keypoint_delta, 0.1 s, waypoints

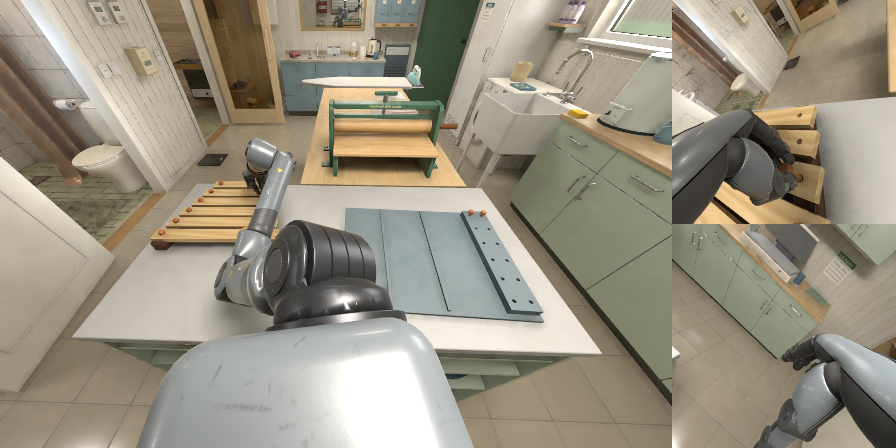R 540 249 -85, 0 100 0, 99 0 12, 96, tips 17 -13 122, 29 106 123, 6 107 125, -18 107 121. L -268 493 665, 0 100 0, 69 0 -73, 8, tips 16 -35 123, 25 -59 124, 6 -60 124, -14 -43 56. Base. Head 83 45. Camera 585, 0 70 71, 100 0 0

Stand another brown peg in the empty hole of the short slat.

R500500500t500500500i500500500 L500502499494500507506500496t502483494i499508497m500508496r500500500 B500500501
